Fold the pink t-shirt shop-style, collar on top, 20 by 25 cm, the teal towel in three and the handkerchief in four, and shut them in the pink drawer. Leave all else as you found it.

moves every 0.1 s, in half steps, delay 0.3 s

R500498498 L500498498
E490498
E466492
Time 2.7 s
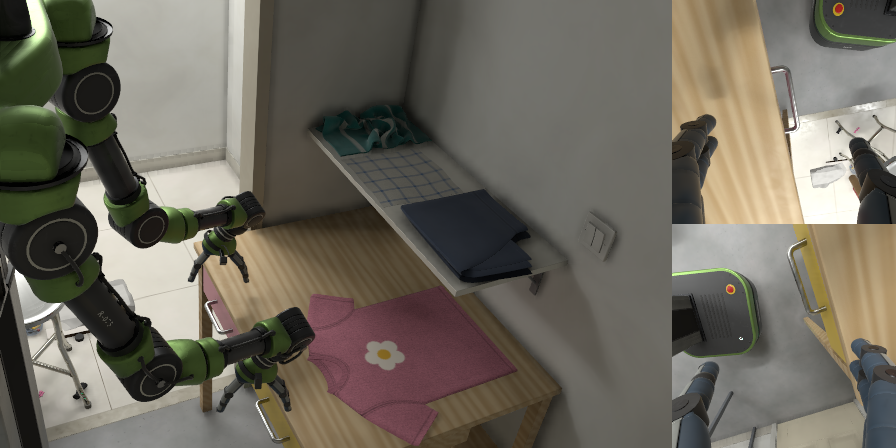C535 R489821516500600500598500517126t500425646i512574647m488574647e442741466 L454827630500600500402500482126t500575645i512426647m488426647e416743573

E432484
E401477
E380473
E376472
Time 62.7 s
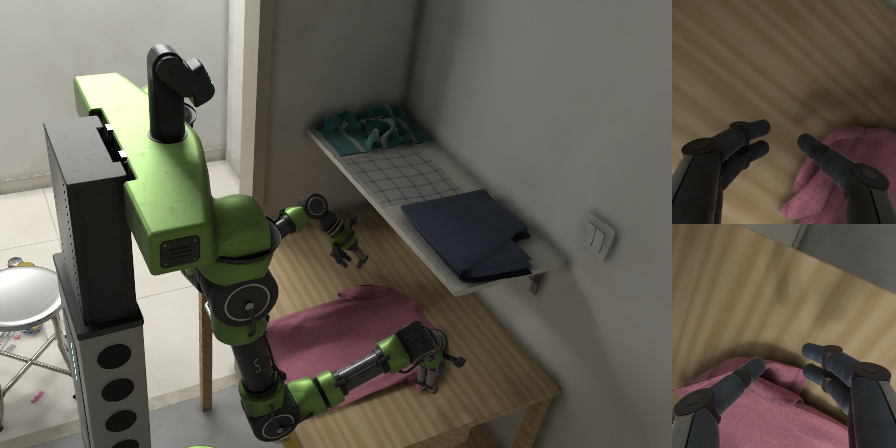C535 R596828551524596511449522417036t500473646i512526647m488526647e498799495 L548828658534591523581484443026t500522645i512478646m488479646e449797601

R494506512494512517500 L509504482512524513500t500497500i500502500m500502500
R495508511493510514500 L509506482507518513500t500493498i500505499m500505499
R495510509493510514500 L510506485503512511500t500501500i500500501m500500501
R498510508494510512500 L511506488504510509500
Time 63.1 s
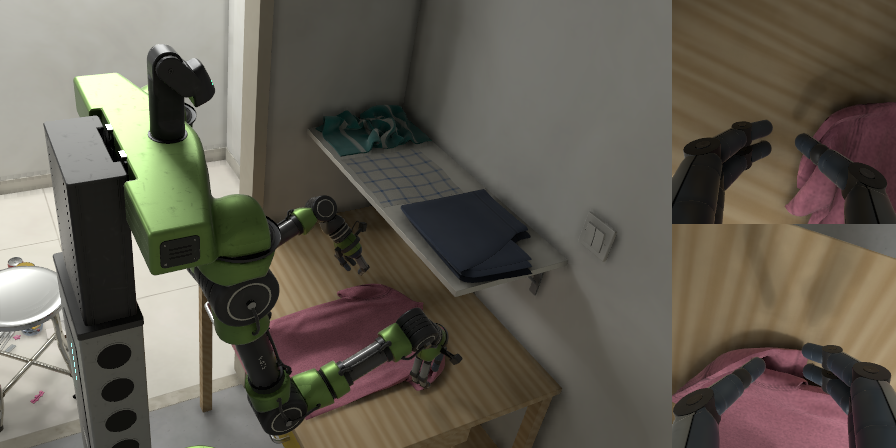C535 R593828555513599506437513423036t500473646i512526647m488526647e501798498 L550830654531591526569498428022t500519645i512480646m488481646e452796602

R500508504495508513500 L510504489503508508500i500498501
R501508503496506512500 L507506490503508508500m500499500
L504502493
hold
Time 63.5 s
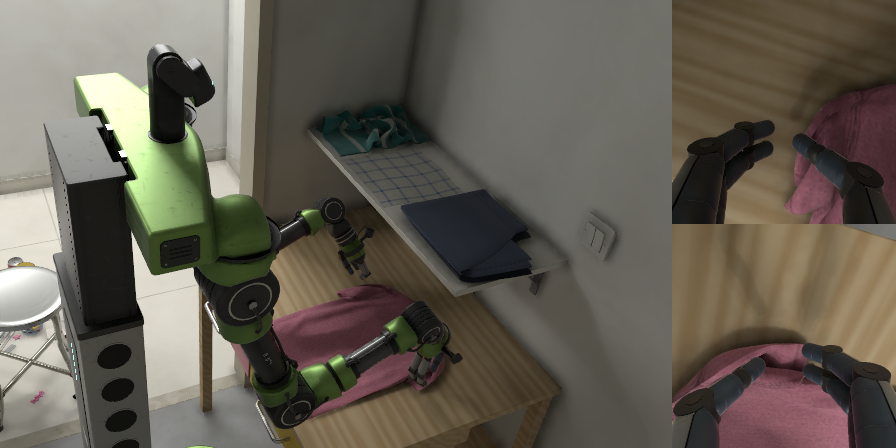C535 R592830557504600501431504427036t500473646i512526647m488526647e505796501 L552831651527592527562505421019t500518645i512482646m488482647e456795602

hold
hold
hold
R501502503 L501502494499500502500
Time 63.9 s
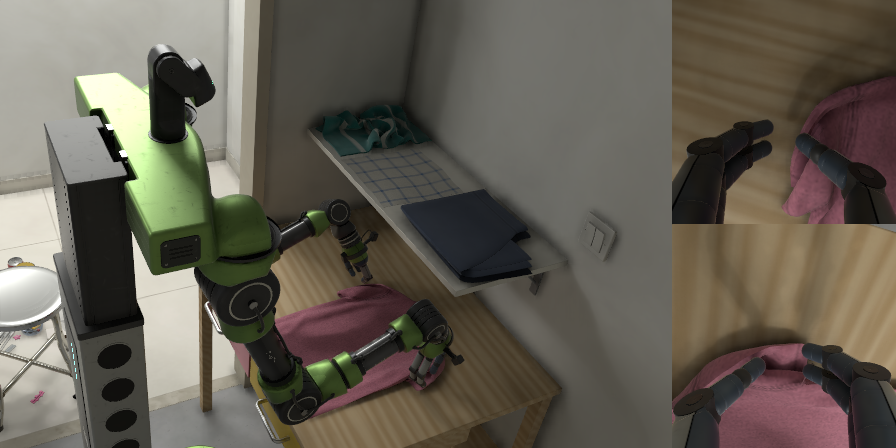C535 R593832557499600500429499429036t500473646i512526647m488526647e508795502 L553832650524593527559508419022t500520645i512481647m488481647e458795603

R504506506 L501504489497500505500
R507508508 L501506485495500509500
R508508506 L500506487495500511500
R504510505 L501508489495500509500
R501514503 L501510494496498507500
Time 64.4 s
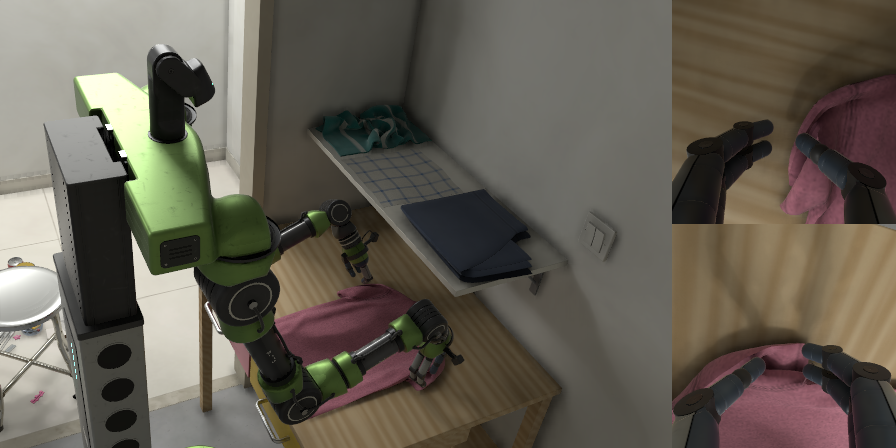C535 R593832558499600500430499429036t500473646i512526647m488526647e508795503 L553832649523594527558509419022t500520645i512481647m488481647e458794603

R499516502 L499512497
R498516499 L498514499
R498514499 L498516499
R498514499 L498514499
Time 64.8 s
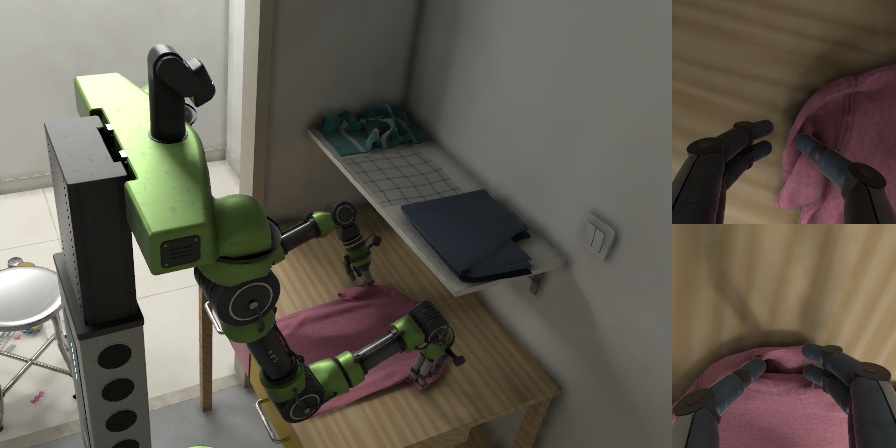C535 R594834559499600500430499429036t500473646i512526647m488526647e509794503 L554834647518595524558510419022t500520645i512481647m488481647e460793603

L498508499
hold
hold
Rt500502500i500498500m500498500 Lt500499501i500501500m500501500
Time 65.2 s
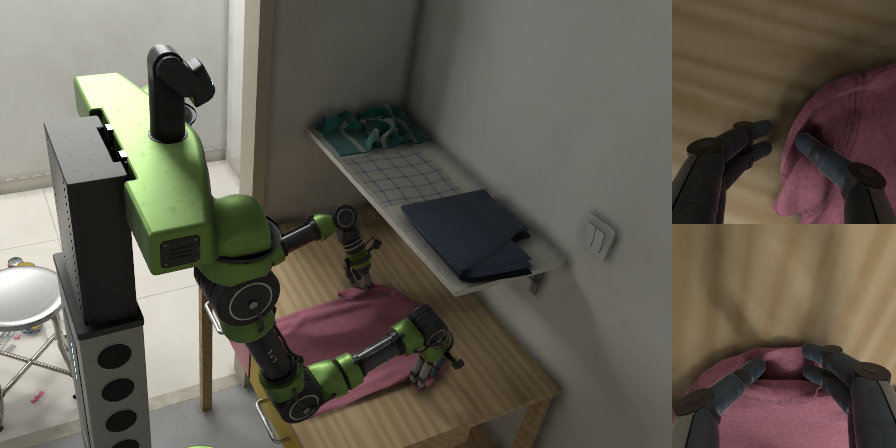C535 R594837559499600500430499429036t500473646i512526647m488526647e509795503 L554837647517596524559510419022t500520645i512481647m488481647e461793603

Rt500503499i500497499m500496499 Lt500498499i500503499m500502499
Rt500506498i500494498m500494498 Lt500499501i500501500m500501500
Rt500508498i500494498m500493498 Lt500498500i500502500m500502500
Ri500494499 Lt500500501
Rt500510497i500492498m500492498 Lt500498500i500502500m500502500
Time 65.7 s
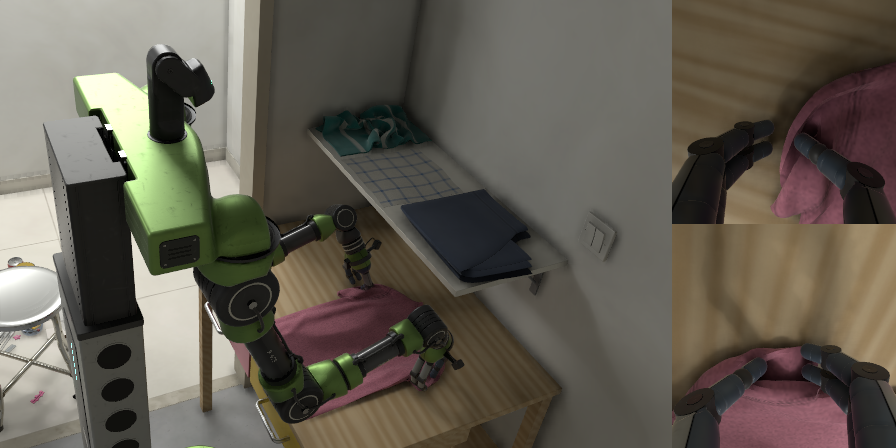C535 R594837559499600500430499429032t500475645i512524646m488524647e509795503 L554837647517596524559509419019t500518645i512482646m488482646e460793603

Rt500511497i500491498m500491498 Li500502500m500502500
Rt500511497i500491498m500491498 Lt500498499i500502499
Rt500508497i500493498m500492498 Lt500499500i500502500m500502500
Rt500505499i500495499m500494499 Lt500498499i500502499m500502499
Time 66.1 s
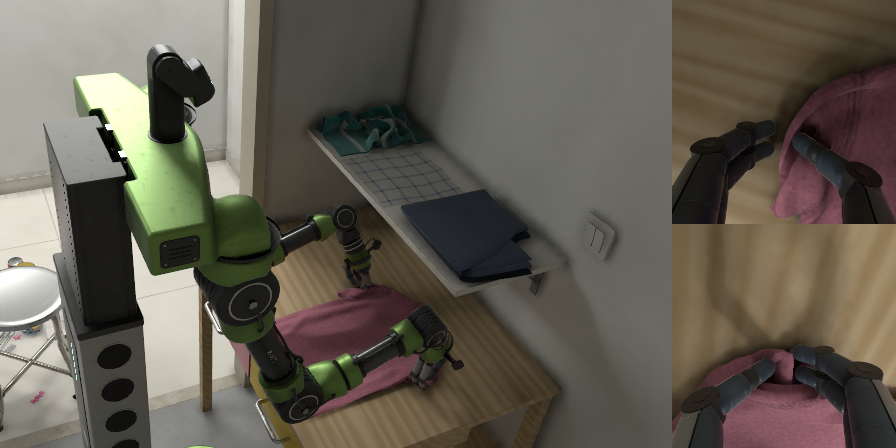C535 R594838559499600500430499429014t500485642i512516644m488516644e509795503 L554837647517596524558509419016t500517645i512484646m488484646e460793603

Rt500501501i500498501m500497500 L498502499t500493498i500506498m500506498
Rt500498503i500501502m500501502 Lt500488495i500510496m500510496
Rt500497503 Lt500489496m500509497
Rt500497502i500502501m500502501 Lt500497499i500503499m500504499
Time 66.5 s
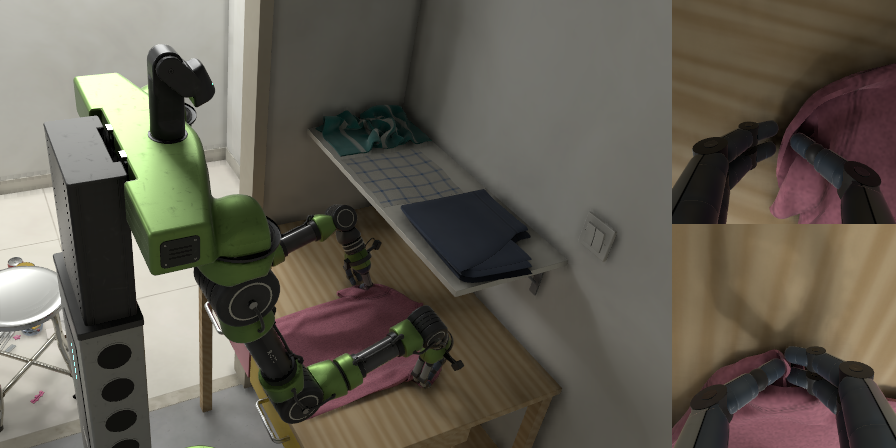C535 R594838559499600500430499429000t500492640i512509643m488509643e509795503 L554837647517596524559509419012t500515644i512486646m488486646e460793603

R499500497i500501501m500501501 Lt500502502i500499502m500500501
Rt500497501i500502501m500502501 Lt500504502i500497502m500498501
Rt500497503i500502502m500502502 Lt500503502
Rt500499501i500501500m500501500 Li500499501m500499501
Rt500503499i500497499m500498499 L498500499
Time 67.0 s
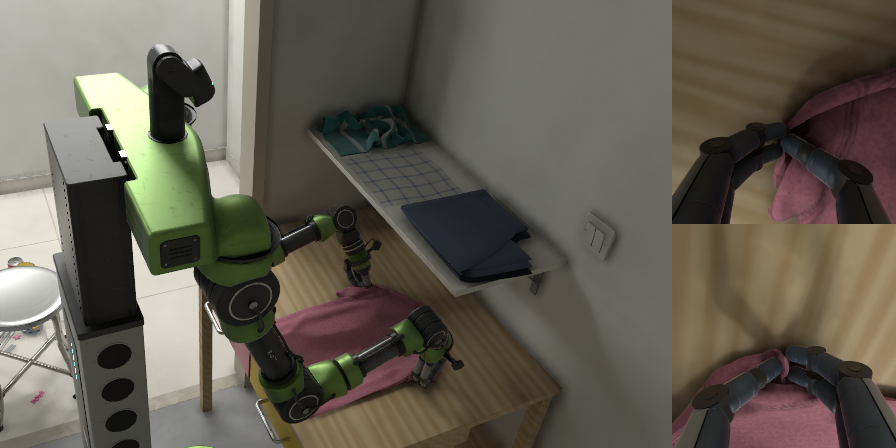C535 R594838559499600500430499429004t500490643i512511645m488510645e509795503 L553838647517596524559510419000t500507642i512493644m488492644e460793603

Rt500504499i500495499m500496499
Rt500503499i500497499 Lt500499500i500501500
Rt500504499i500496499m500496499 Lt500497499i500503499m500502500
Rt500507497i500494498m500494498 Lt500494498i500505498m500504499
Rt500512494i500490496m500490496 Lt500490495i500508496m500508497
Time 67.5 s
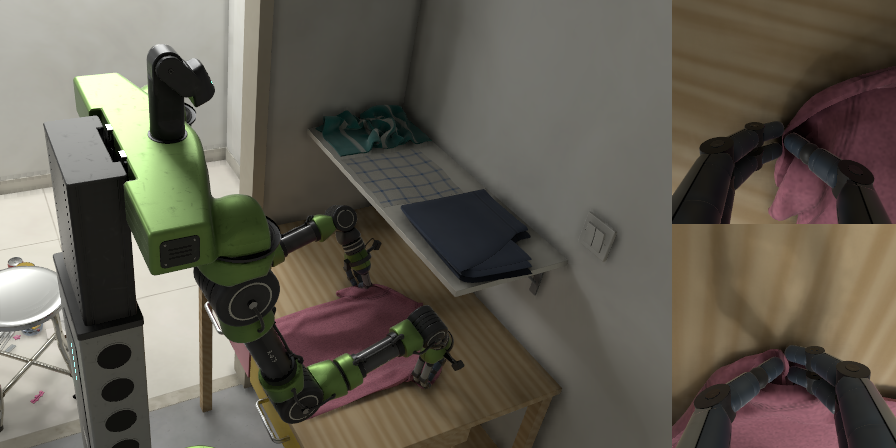C535 R594838559499600500430499429001t500491643i512509645m488509645e509795503 L553838647517596524559510419000t500509643i512491645m488492644e460793603

Rt500517490i500486493m500486493 Lt500486493i500511495m500512495
Rt500517490i500486493m500486493 Lt500485492i500512495m500514494
Rt500517491i500486494 Li500511495
Rm500487494 Li500511495m500512495
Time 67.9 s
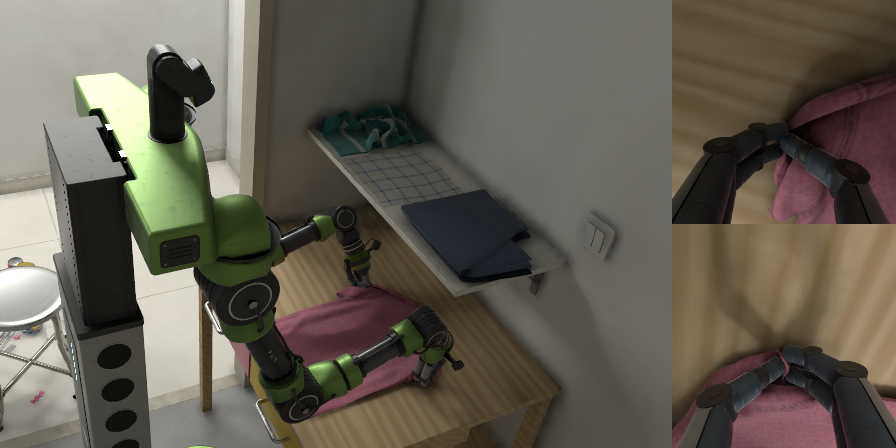C535 R594838559499600500430499429000t500493643i512507645m488507645e509795503 L553838647517596524559510419000t500504641i512496643m488493644e460793603

Lt500488493i500512495
hold
Lt500487493
Lm500512494
hold
Li500512494
hold
R501500498500498500500 L500500500500502500500
R504500497501494498500 L500500504
R505500494500488496500 L500500509502504501500
R509498491500484496500 L498500513503504499500
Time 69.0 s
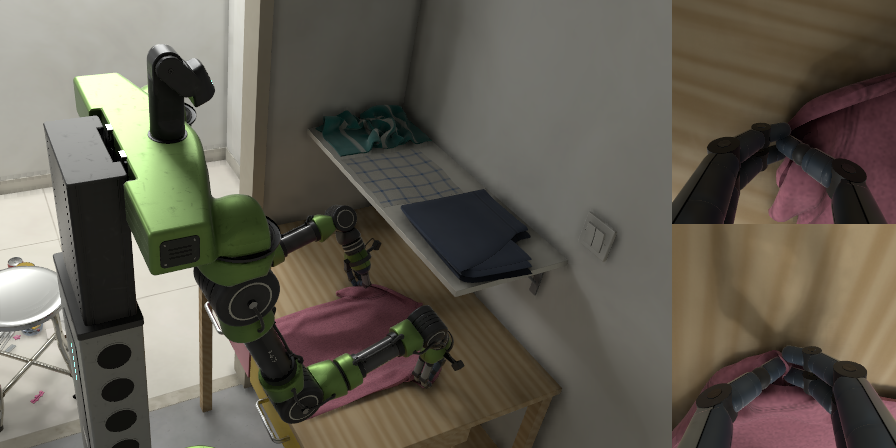C535 R594838559499600500430499429000t500493642i512507644m488506644e509795503 L553838647517596524558510419000t500501641i512498644m488497644e460793603

R511498488500482496500 L498500513503504499500
R513496488502480496500 L497500514502504501500
R513496488503480495500 L499500515502506501500
R513496488503478495500 L500500518502506501500
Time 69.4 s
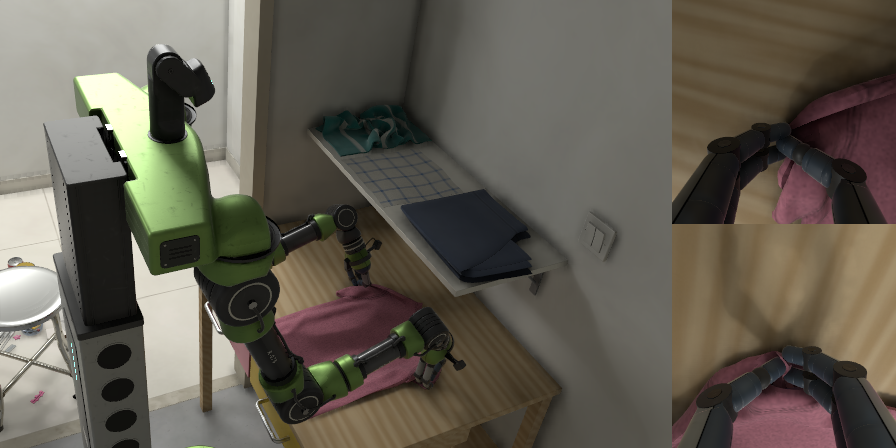C535 R595838558501600499434500425000t500493642i512507644m488506644e509795503 L554838648517596524557510418000t500501641i512498644m488498643e461793604

R514496487501478494500 L500500518502506501500
R514496487501476494500 L500500518503506499500
R514494487501476494500 L498500517503506499500
R514494487501476494500 L498500517502506501500
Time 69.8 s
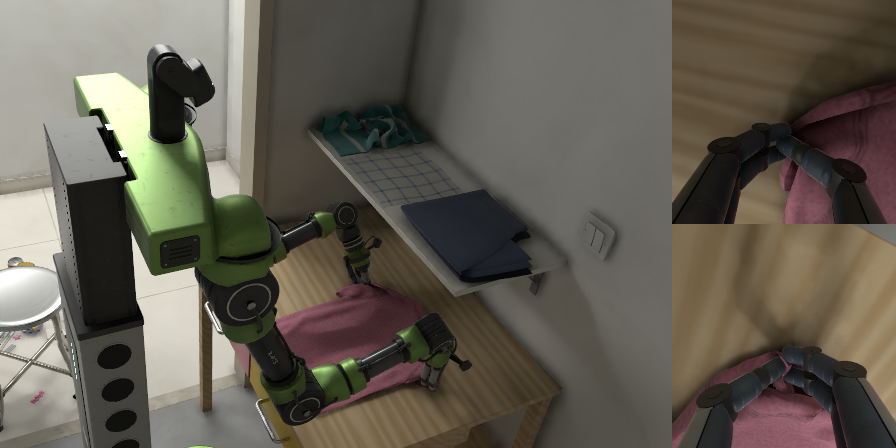C535 R598837556503600501444503417000t500494642i512507645m488506644e510794502 L554838651517595524554511417000t500501641i512498644m488498643e462792606

R514494487501476494500 L498500517502506501500
R514496487502476496500 L500500518502506501500
R515496488502476496500 L500500518503506499500
R514496489503478495500 L500500518503506499500
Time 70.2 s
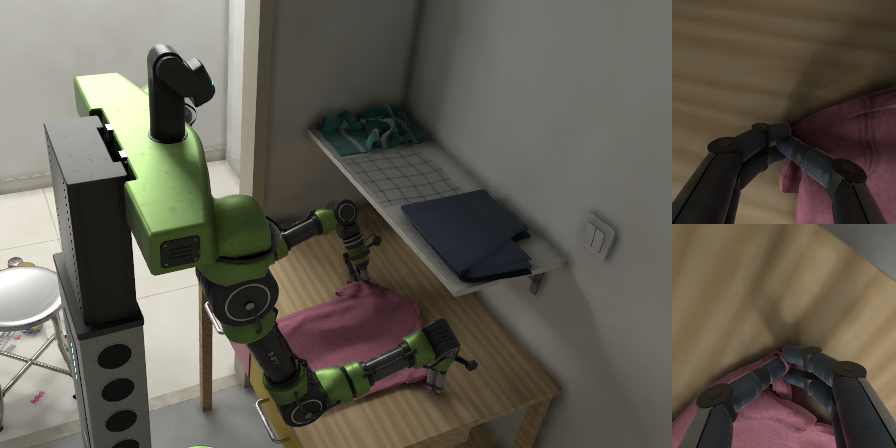C535 R601837554507600502458505410000t500494642i512507645m488506644e511794501 L554838654518595525551512415000t500501641i512498644m488498643e463791607

R513496488501480494500 L499500515500506500500
R511496488501480494500 L499500515500506500500
R510496489500482496500 L499500515502506501500
R509496491502484496500m500487494 L498500513
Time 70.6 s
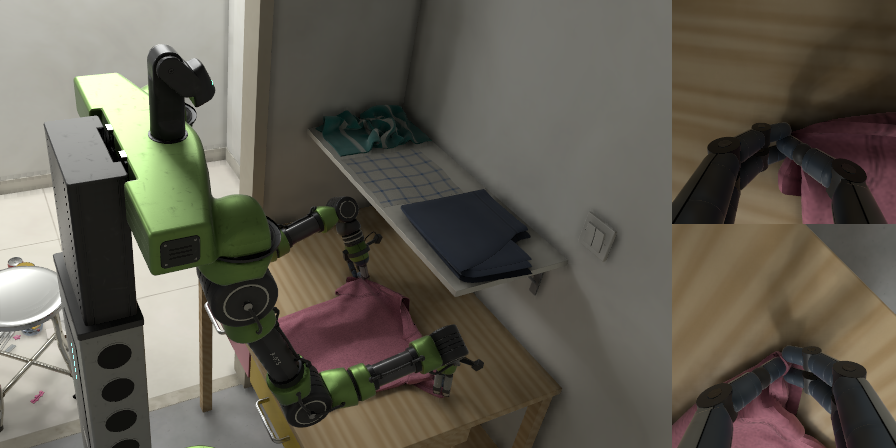C535 R604836552509599504472507404000t500494642i512507645m488506644e514793500 L554838658519595525547514413000t500501641i512498644m488498643e464790609

R506496492501488498500 L499500511t500486492
R505496496501492498500
hold
hold
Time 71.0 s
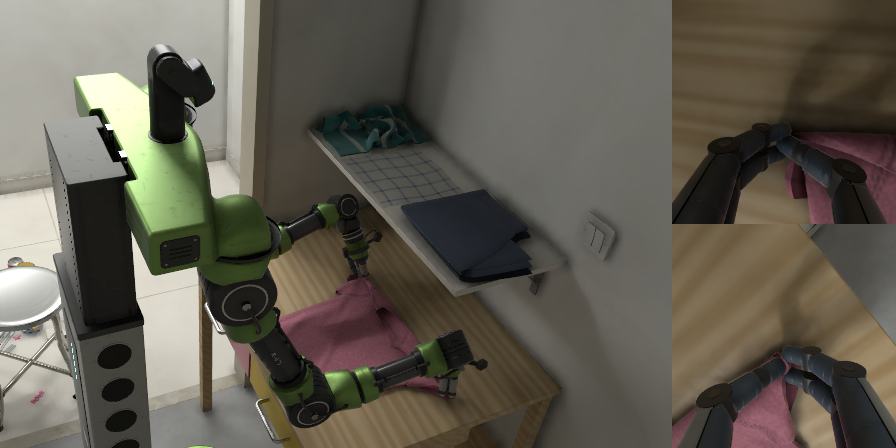C535 R606836550512599506483508402000t500494642i512507645m488506644e516793499 L554838660519595525544514411000t500502641i512498644m488498643e465789611

hold
hold
hold
hold
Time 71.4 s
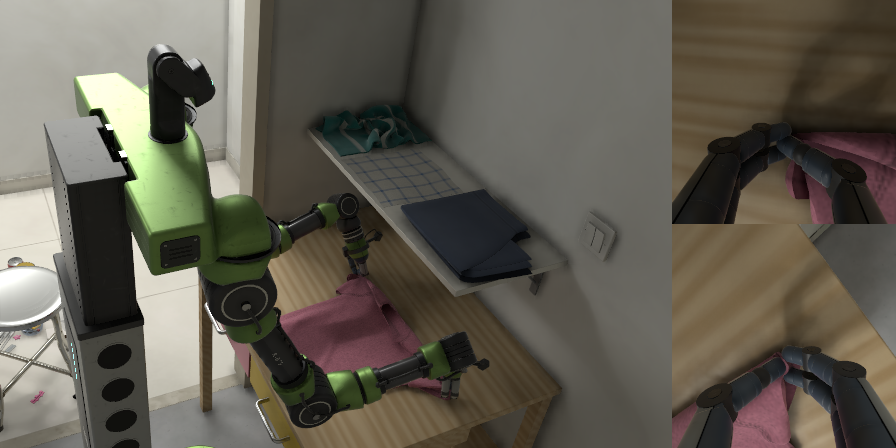C535 R606835550512599507487509401000t500494642i512507645m488506644e516792499 L554838661519595525544514411000t500502641i512498644m488498643e466789611

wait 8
R496500503 L500498496502500496500
R492500507 L502498492503500495500
R490500511 L504498488502498492500
R489498512 L504498488502496492500
R492498512 L503498490502496492500
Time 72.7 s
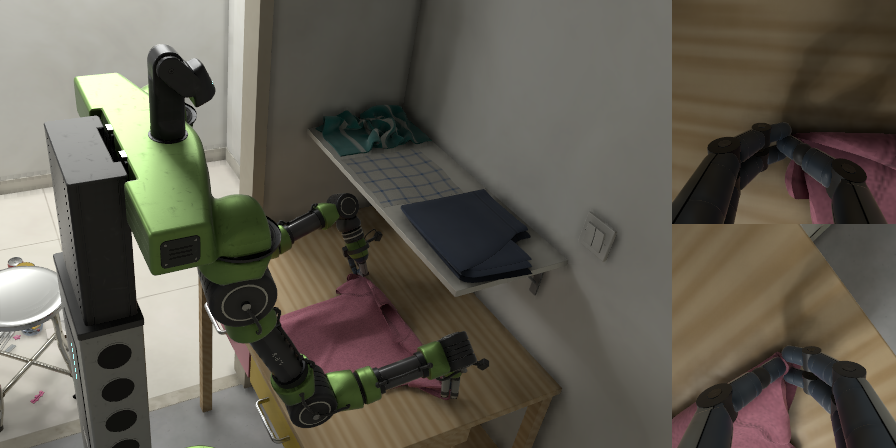C535 R606836550512599507487509401000t500494642i512507645m488506644e516792499 L554838661520595525544514411000t500502641i512498644m488498644e466789611

R492500512 L501498494504498493500
R493500510 L497498496503498495500t500492496i500507497m500507497
R492500507 L498496499503500495500t500504502i500497501m500497501
L498496499t500512504i500490502m500490502
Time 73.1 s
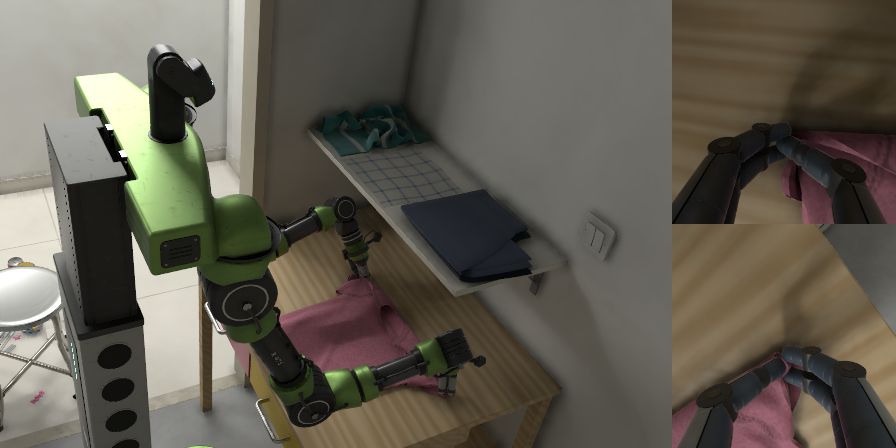C535 R605836552512599507487509401000t500494642i512507645m488506644e515793500 L555837659524593527547513413000t500501641i512498644m488498644e463791609

R496498503 Lt500511504i500490502m500491502
L498498499501500498500t500512503i500489502m500490502
L496498500t500506501i500494501
L496498500502500496500t500506500i500494500m500493500
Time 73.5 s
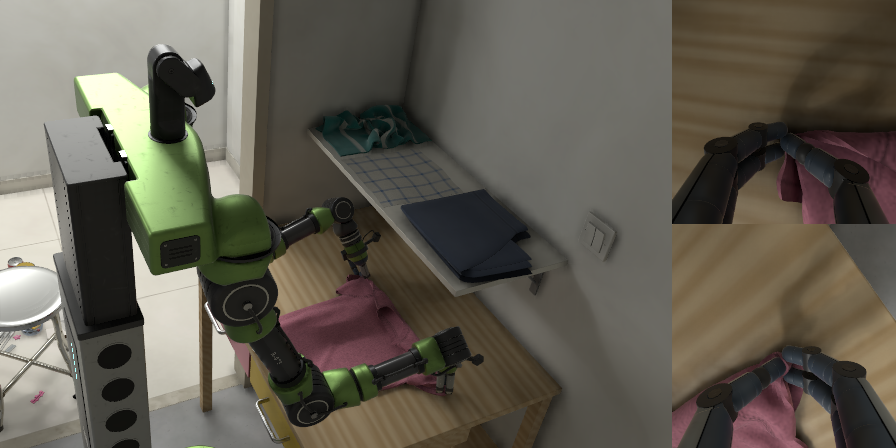C535 R604836553512599507487509401000t500494642i512507645m488506644e515793500 L555837659527592528547513413000t500508644i512493645m488492645e462792608

Lt500504500m500496500
L498496499502500496500t500506500i500494500m500494500
L497494501
L494492499501498494500t500506500i500494500m500494500
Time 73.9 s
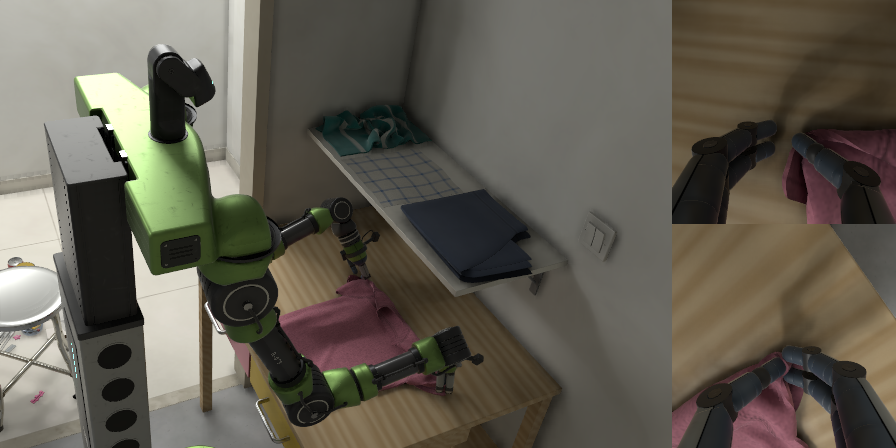C535 R604836554512599507487509401000t500494642i512507645m488506644e515793500 L555837659528592529547513413016t500517645i512484646m488484646e461792608

L490488497500496491500
L488484494501496489500t500506500i500494500m500494500
L484480492501496489500i500496500
L482476491501498489500t500506500i500494500m500494500
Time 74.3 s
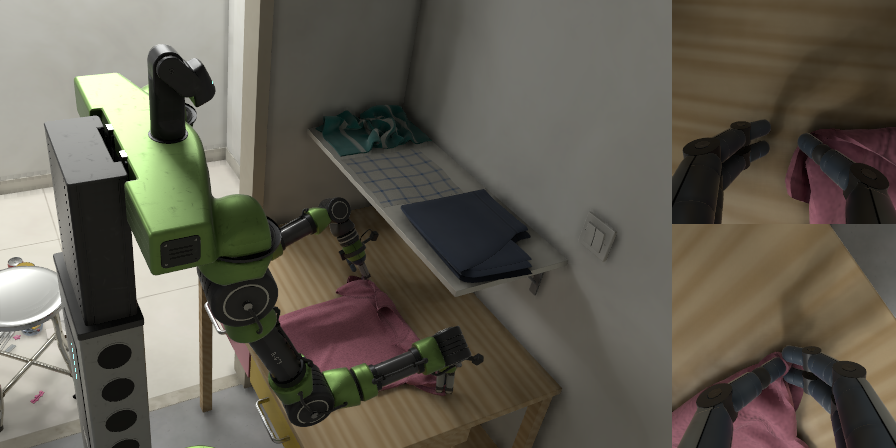C535 R604836554512599507487509401000t500494642i512507645m488506644e515793500 L554836659530591530548513413028t500523645i512478646m488478646e460793607

L479474492499498488500t500504500
L478470491499496488500t500506500i500494500m500494500
L478470491501496489500t500504500
L483478494501498494500
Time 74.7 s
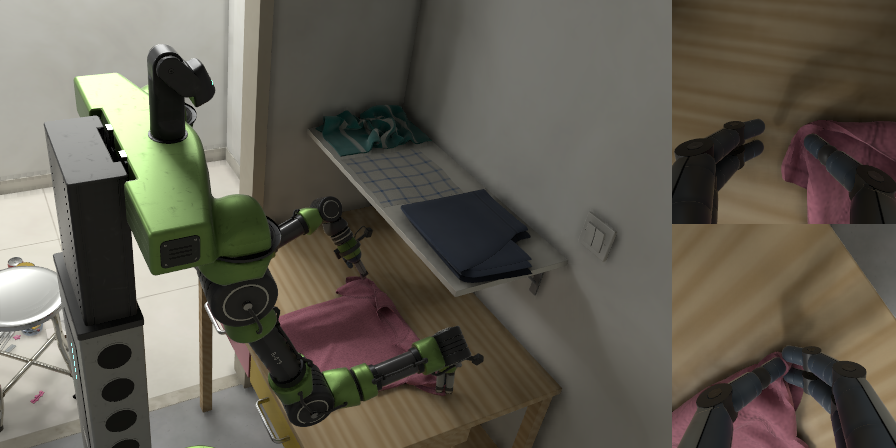C535 R604836554512599507487509401000t500494642i512507645m488506644e515793500 L552833658536588531551510414040t500529645i512472647m488472646e455795604

hold
hold
hold
L502496474t500503500i500497500m500497500
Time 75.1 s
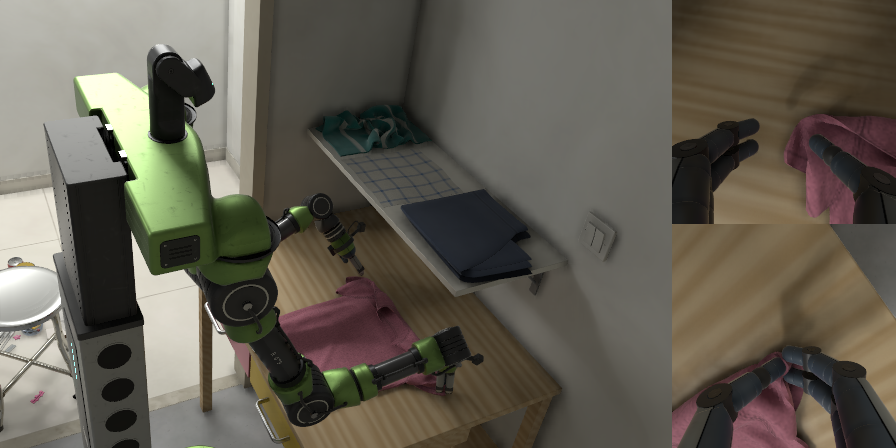C535 R604836554512599507487509401000t500494642i512507645m488506644e515793500 L548828657540586532553507415049t500534645i512468646m488467646e451797601

L504494448497502501500t500504500i500496500m500496500
L506494431496502503500t500506500i500494500m500495500
L506496431495504504500t500504500i500496500
L507496434497504505500t500505500i500494500m500494500
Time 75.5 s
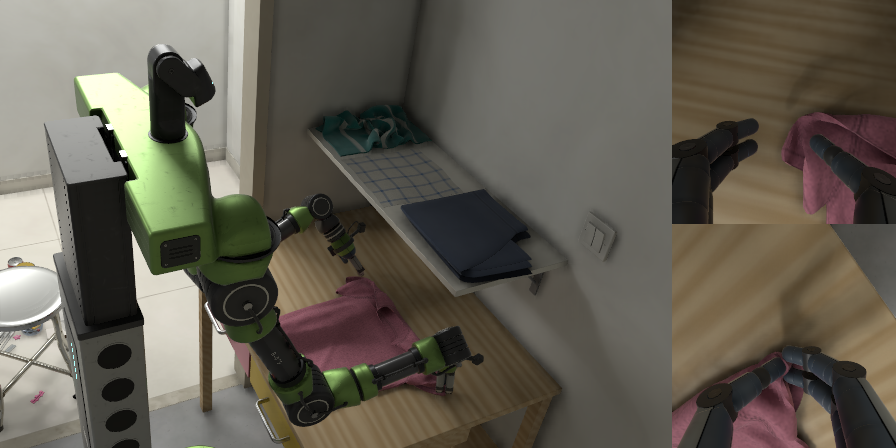C535 R604836554512599507487509401000t500494642i512507645m488506644e515793500 L549828654540586531553506415052t500535645i512466646m488466646e450797601

L506496436497504505500i500496500m500496500
L508496437t500506500i500494500m500494500
L507496438496502503500t500504500i500496500m500496500
L508496441496504503500t500506500i500494500m500494500
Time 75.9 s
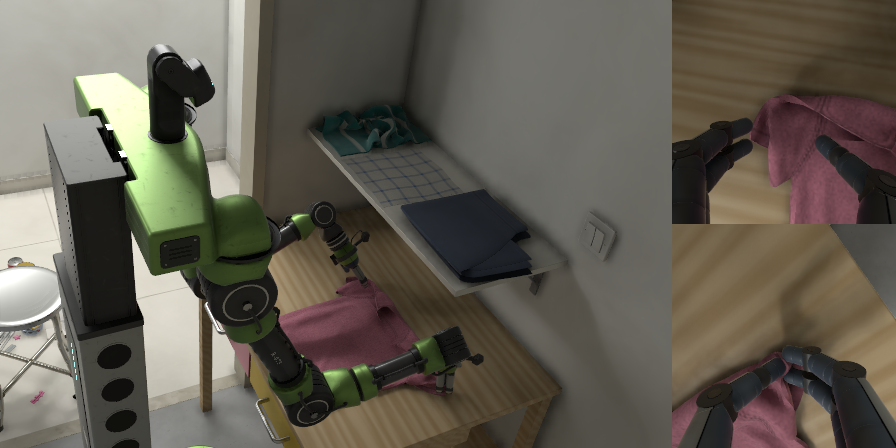C535 R604836554512599507487509401000t500494642i512507645m488506644e515793500 L550827642538588529551506414063t500541645i512460647m488460646e449798597

L508498441495504504500t500503500i500496500m500496500
L508500444495504504500t500506500i500494500m500494500
L508498445495504504500t500504500i500496500m500496500
L508498448t500506500i500494500m500494500
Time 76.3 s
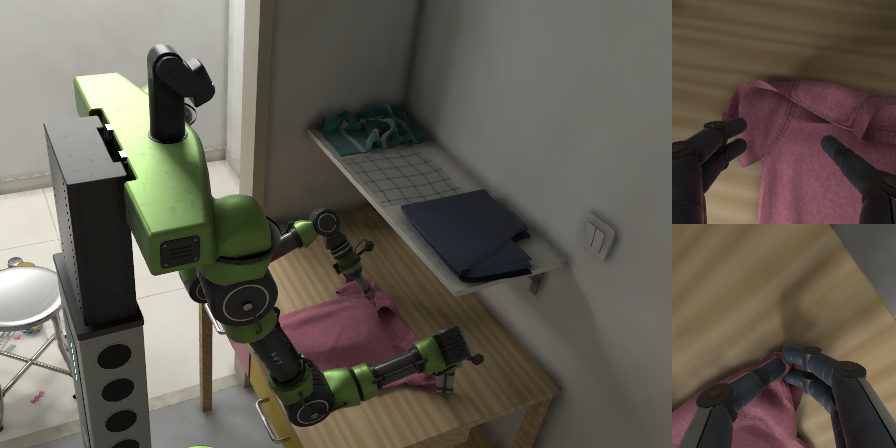C535 R604836554512599507487509401000t500494642i512507645m488506644e515793500 L552827631537589527549506413075t500547645i512455647m488455647e448799594

L510498449498504504500i500496500m500496500
L509500451498502504500t500505500i500495500m500494500
L512500450m500496500
L513504448497500501500t500505500i500495500m500495500
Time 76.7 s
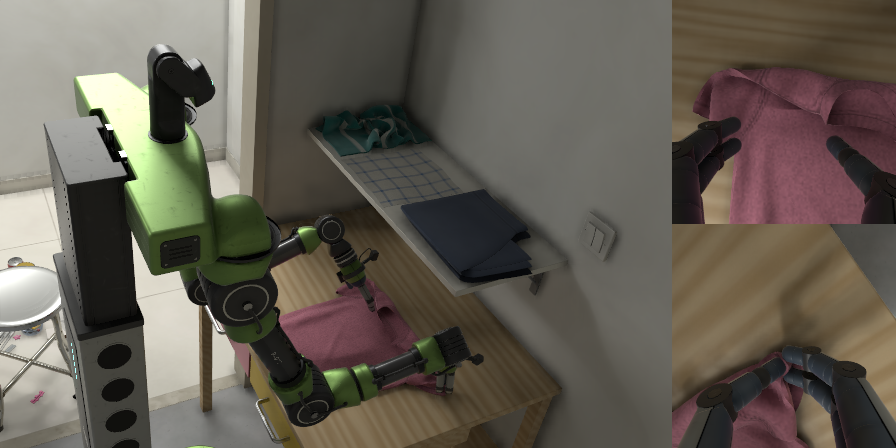C535 R604836554512599507487509401000t500494642i512507645m488506644e515793500 L554827621535591524547505412086t500552645i512449647m488449647e449799592

L513506448497500501500t500504500i500496500m500496500
L513508448t500505500i500495500m500495500
L512510450t500504500i500496500m500496500
L513512453497500501500t500505500i500495500m500495500
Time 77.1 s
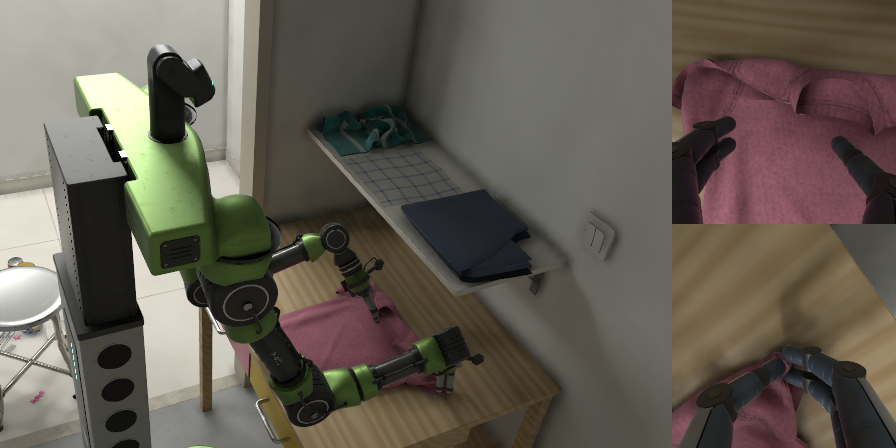C535 R604836554512599507487509401000t500494642i512507645m488506644e515793500 L556827612533591523546505412096t500557646i512444647m488444647e449799590

L511514456t500504500i500496500m500496500
L511512461t500505500i500495500m500495500
L507512468t500504500i500495500m500496500
L506512476499500502500t500504500i500495500m500496500
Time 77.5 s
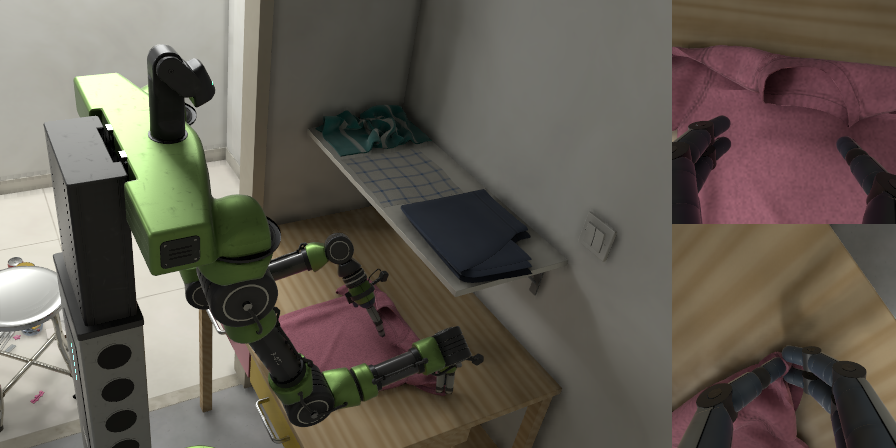C535 R604836554512599507487509401000t500494642i512507645m488506644e515793500 L559830603532592522546504412107t500563646i512439647m488438647e450799589

L503512486m500497500
L504512493
L504514500
L511514505
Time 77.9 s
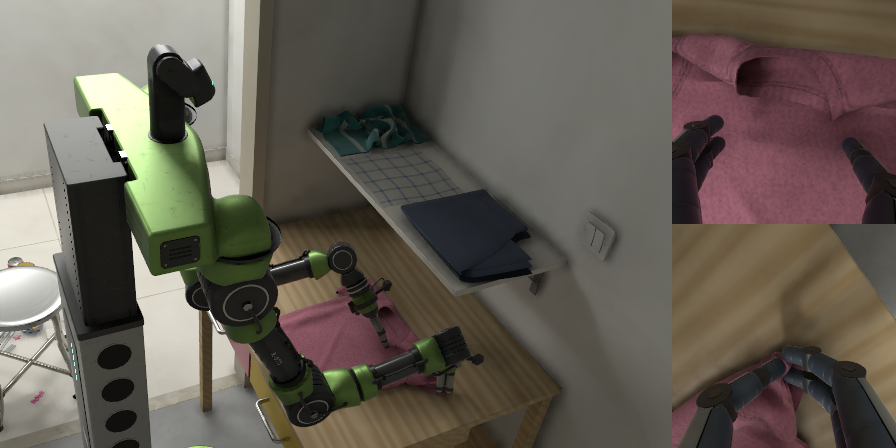C535 R604836554512599507487509401000t500494642i512507645m488506644e515793500 L560832597532592521546504412118t500568646i512432647m488433647e451798587

L513512509
L517510511
L520508510
L520504510
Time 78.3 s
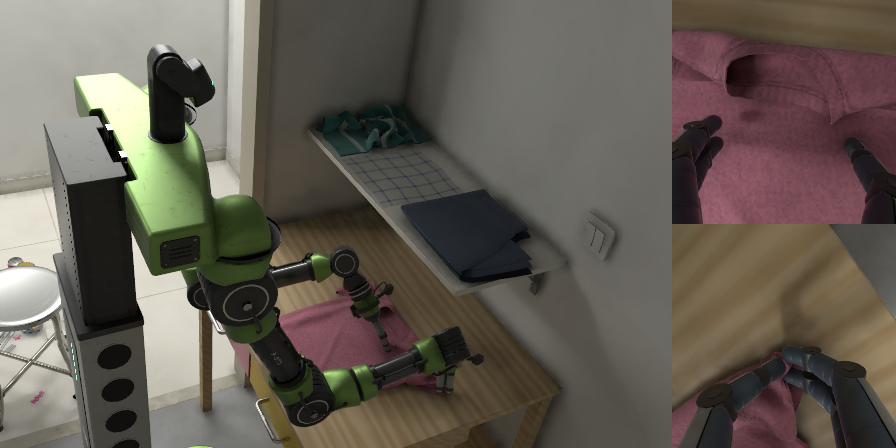C535 R604836554512599507487509401000t500494642i512507645m488506644e515793500 L562835597531593521546504412120t500569646i512432647m488432647e452798588

L521500511
L521498511
L523498512
L525498513
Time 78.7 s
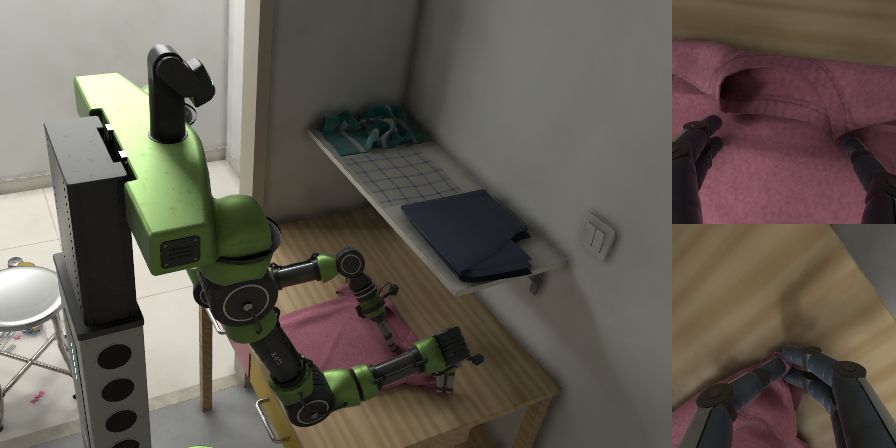C535 R604836554512599507487509401000t500494642i512507645m488506644e515793500 L566836599531593521546504412120t500569646i512432647m488432647e455797588

L526498515
L528498516
L528498516
L530498515
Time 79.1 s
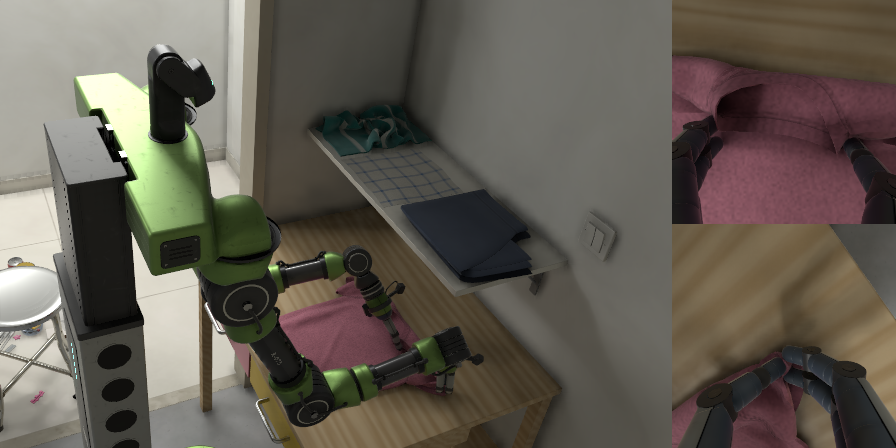C535 R604836554512599507487509401000t500494642i512507645m488506644e515793500 L570836601531593521546504411120t500569646i512432647m488432647e460796590

L530498515
L532498516
L531498518
L532498516
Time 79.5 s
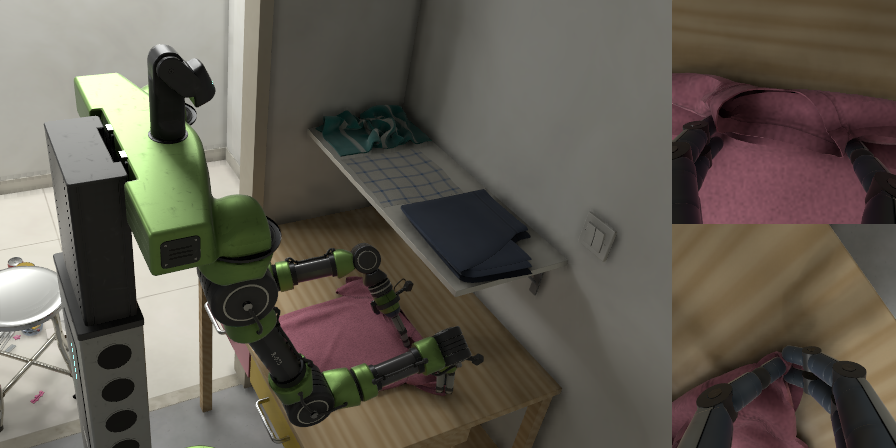C535 R604836554512599507487509401000t500494642i512507645m488506644e515793500 L576836604531593521546504411120t500569646i512432647m488432647e465793591

L530498515
L530498515
L529496517
L529498517
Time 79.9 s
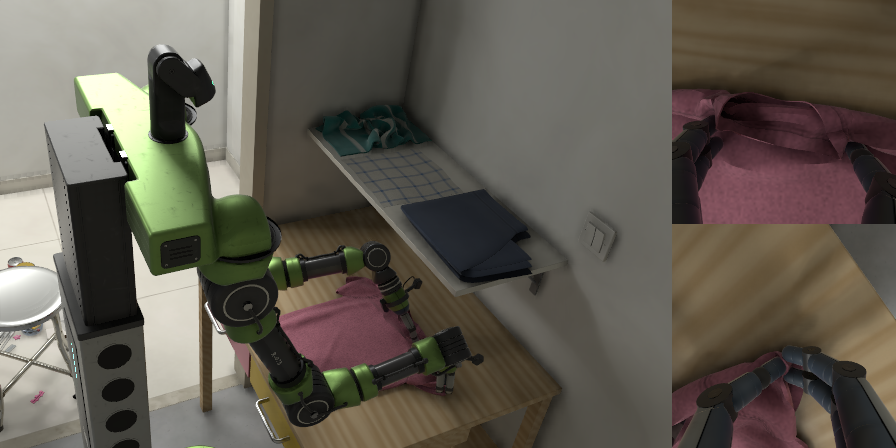C535 R604836554512599507487509401000t500494642i512507645m488506644e515793500 L582836607531593521546504411120t500569646i512432647m488432647e471790593

L529498517
L529498515
L529496515501500498500
L529496515
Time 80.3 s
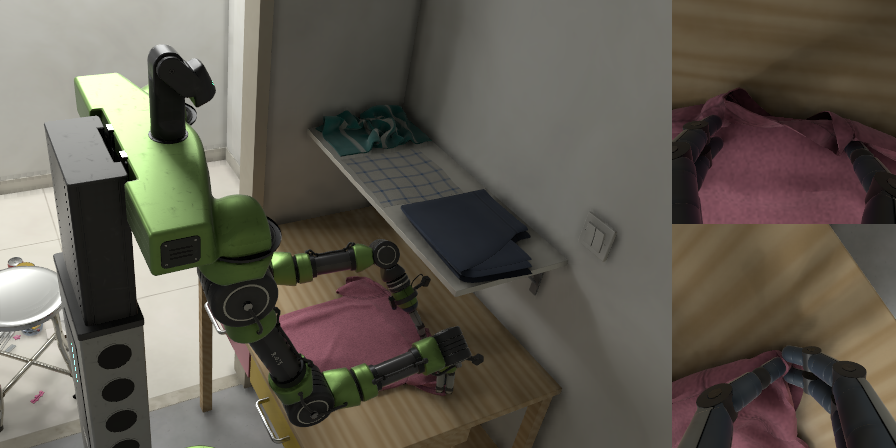C535 R604836554512599507487509401000t500494642i512507645m488506644e515793500 L588836611531593521546504411120t500569646i512432647m488432647e477787595

L526498515
L527498514500500496500
L527498514
L527496514502500496500
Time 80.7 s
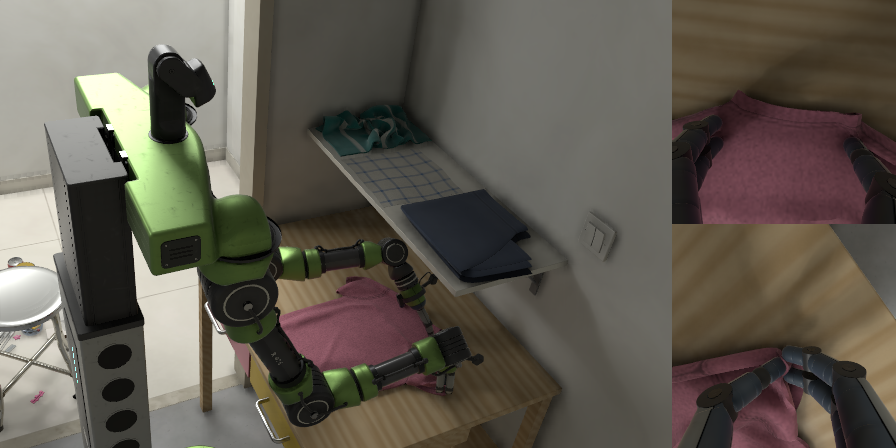C535 R604836554512599507487509401000t500494642i512507645m488506644e515793500 L594836613532592521546504412120t500569646i512432647m488432647e483783597

L526496515
L526496515
L528496516501500498500
L528496516502500496500
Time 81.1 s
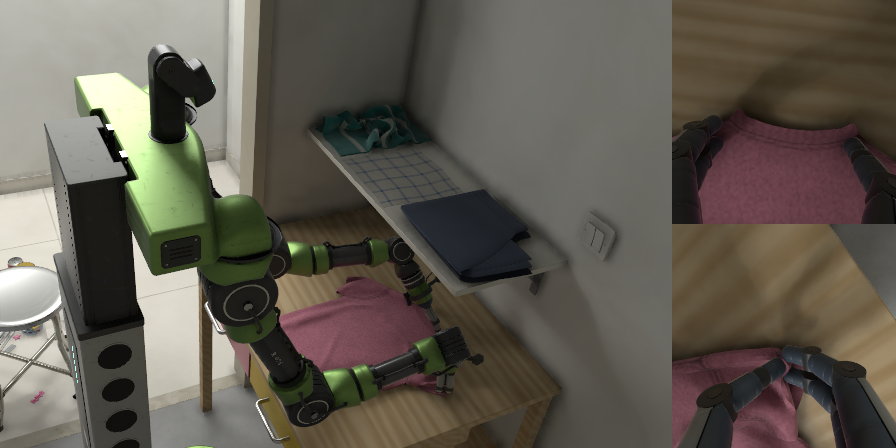C535 R604836554512599507487509401000t500494642i512507645m488506644e515793500 L599836616534592522546504412120t500569646i512432647m488432647e487779598

L527496514
L527494514
L525494513501500498500
L515496510
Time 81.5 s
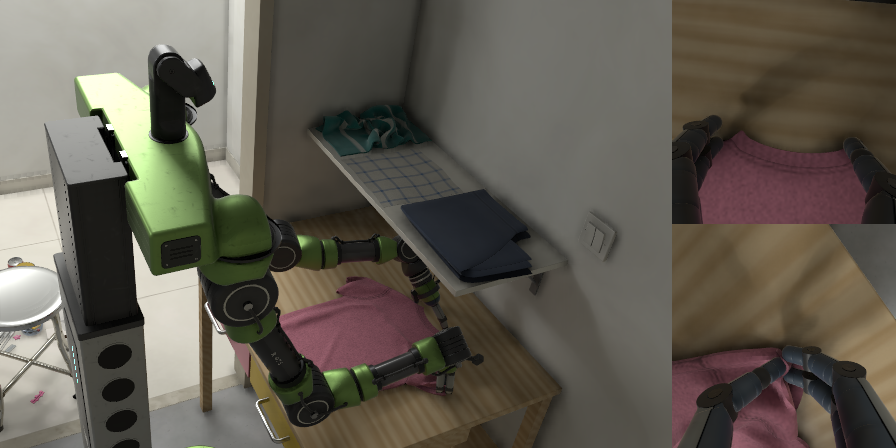C535 R604836554512599507487509401000t500494642i512507645m488506644e515793500 L605836619534591523546504412120t500569646i512432647m488432647e493774600

hold
hold
L498496499
hold
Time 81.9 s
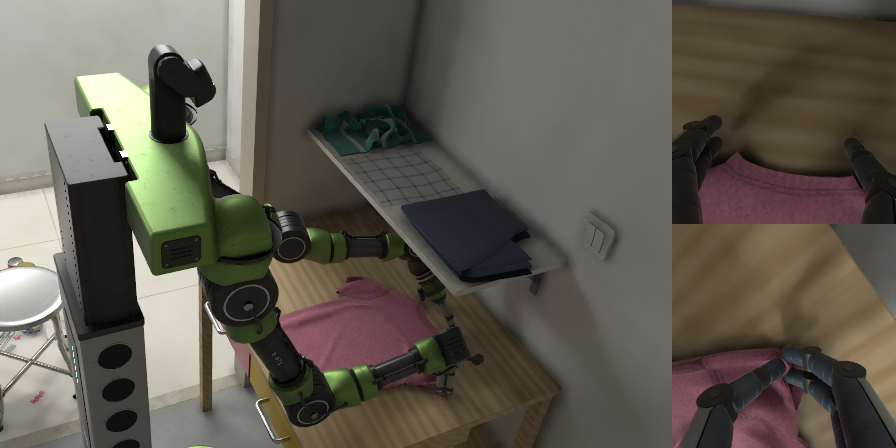C535 R604836554512599507487509401000t500494642i512507645m488506644e515793500 L609836621535591523547504412120t500569646i512432647m488432647e498768602

hold
hold
hold
L496496500
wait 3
L496492498501500494500t500498500i500502500m500502500
